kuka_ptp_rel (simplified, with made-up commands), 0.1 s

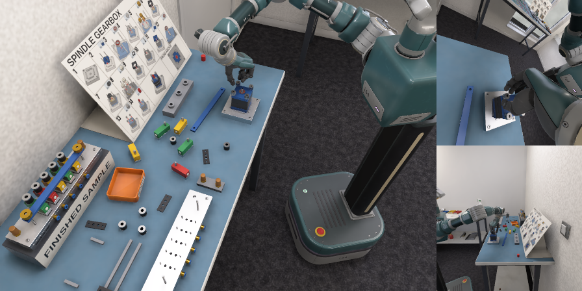R joints 117 30 -121 82 -53 113 16, 495 -179 115, -1 2 -100, -89 -46 0, 20, tips 15 29 124, 24 64 125, 7 64 125, -10 41 65, -21 40 59. Torso joints 602. Base. Camera 713 699 915, -11 -60 -79, -99 17 0

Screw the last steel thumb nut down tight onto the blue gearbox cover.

PTP_REL {A1 2.25, A2 -0.10, A3 -1.49, A4 4.59, A5 -4.57, A6 -2.42, A7 -9.18}
GRIP(20.3)
SET_torso({t1 1.2})
